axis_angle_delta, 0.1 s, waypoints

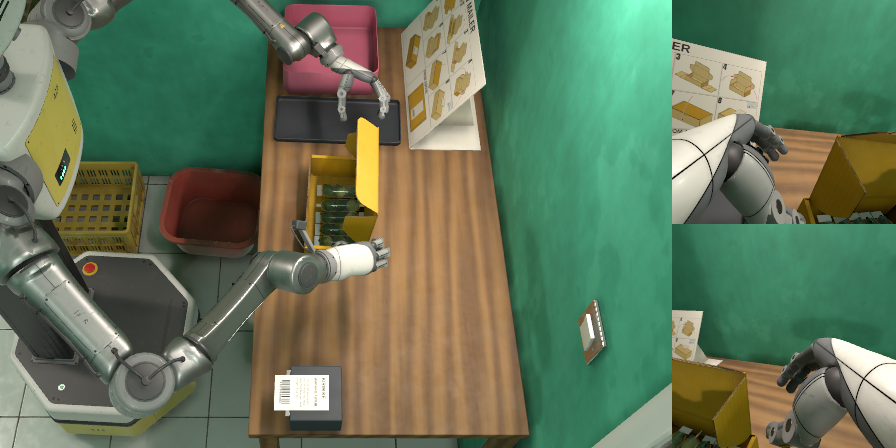R 739 -100 1016, 11 62 -78, 99 1 15, 46, tips 14 20 134, 25 82 136, 7 82 136, -11 82 132. L 736 299 968, 11 -75 -65, -99 -14 -1, 76, tips 11 -5 134, 25 -97 136, 7 -97 135, -12 -97 131. Base. Camera 668 -899 2418, 1 52 -85, 100 4 4

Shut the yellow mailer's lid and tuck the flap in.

right position: -0.5 0.3 2.0; rotation: -0.64 -0.30 0.70 14.0; gripper: 4.6; thumb: 0.0 -0.1 0.0; index: 0.0 0.0 0.0; middle: -0.1 0.0 -0.1; ring: 0.0 0.0 0.0
left position: -0.4 0.4 -1.1; rotation: 0.30 0.04 -0.95 4.5; gripper: 10.1; thumb: -0.3 1.4 -0.1; index: 0.0 -1.3 0.0; middle: 0.0 -1.4 0.0; ring: 0.0 -1.3 0.0
base: 0.0 0.0 0.1
